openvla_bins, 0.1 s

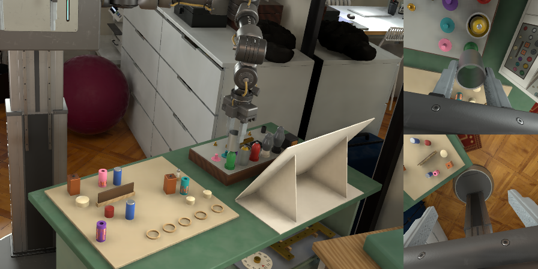R -433 -273 1321, -12 88 46, -93 5 -36, 110. L 105 4 1689, -12 88 46, 64 42 -64, 40. Base. Camera 925, 12 -88 -46

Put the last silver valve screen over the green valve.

128 128 128 128 128 128 255 128 129 129 128 128 128 70 128 128 128
